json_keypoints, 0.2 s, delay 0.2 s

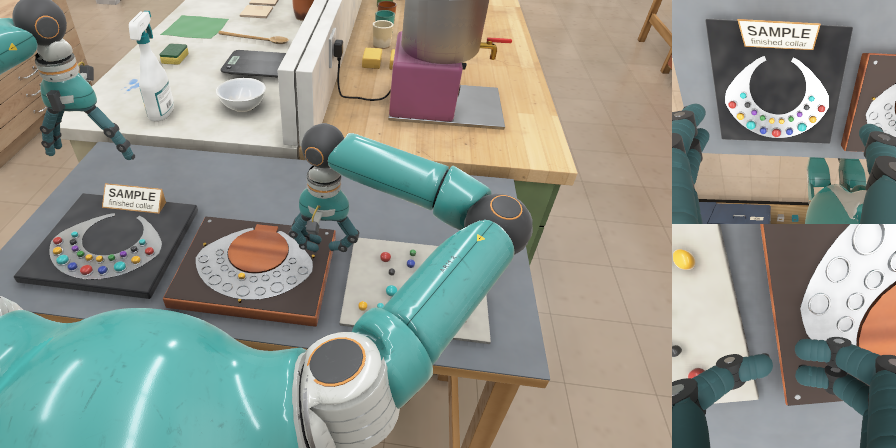R 473 -140 67, 0 1 -100, 5 100 1, 17, tips 0 -17 129, 12 16 131, -12 16 130. L 500 304 231, 0 0 -100, 0 -100 0, 126, tips 0 75 145, 12 -74 147, -12 -74 147. Base. Camera -206 -265 757, 73 11 -67, 15 -99 0
{"right": {"points": [473.1, -140.9, 186.9, 472.0, -158.5, 66.8, 473.9, -121.8, 67.0], "thumb": [0.0, -17.4, 129.4], "index": [11.5, 16.4, 130.7], "middle": [-11.5, 16.3, 130.5]}, "left": {"points": [499.7, 304.2, 350.9, 499.7, 231.1, 230.9, 499.6, 377.2, 230.8], "thumb": [0.0, 75.1, 145.4], "index": [11.5, -74.0, 146.6], "middle": [-11.5, -74.0, 146.6]}, "base": [0.0, 0.0, 0.000]}

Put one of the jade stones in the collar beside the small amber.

{"right": {"points": [515.4, -240.0, 180.0, 514.4, -258.1, 60.0, 516.3, -221.2, 60.1], "thumb": [0.0, -17.8, 129.7], "index": [11.5, 16.5, 130.6], "middle": [-11.5, 16.5, 130.4]}, "left": {"points": [499.8, 304.0, 351.3, 499.8, 231.0, 231.3, 499.7, 377.1, 231.3]}, "base": [-0.1, -0.1, 0.000]}
